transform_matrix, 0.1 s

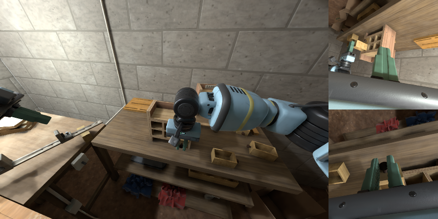R 477 -75 959, 3 -2 -100, 25 97 -1, 14. L 478 373 1106, 26 -66 -71, 93 36 0, 0. Base. Head -1 35. Camera 202 -2 1330, 82 -2 -57, -2 -100 0
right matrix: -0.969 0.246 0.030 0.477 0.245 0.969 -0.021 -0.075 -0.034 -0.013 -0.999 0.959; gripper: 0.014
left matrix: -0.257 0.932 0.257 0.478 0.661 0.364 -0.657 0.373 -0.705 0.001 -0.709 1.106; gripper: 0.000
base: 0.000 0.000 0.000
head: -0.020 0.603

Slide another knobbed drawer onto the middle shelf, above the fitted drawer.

right matrix: -0.969 0.246 0.031 0.480 0.245 0.969 -0.021 -0.076 -0.035 -0.013 -0.999 0.959; gripper: 0.012
left matrix: -0.257 0.932 0.257 0.478 0.661 0.364 -0.657 0.373 -0.705 0.001 -0.709 1.105
